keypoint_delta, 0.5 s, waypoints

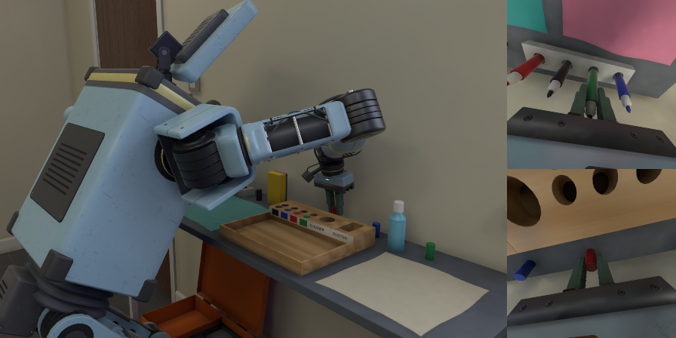R 240 411 1217, 14 98 11, -64 1 77, 19. L -110 357 1619, 20 97 17, -64 0 77, 18. Base. Camera 452, 0 23 97, 100 0 0

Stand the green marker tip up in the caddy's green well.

R500459499493500507505499492 L482462452508500494498500501
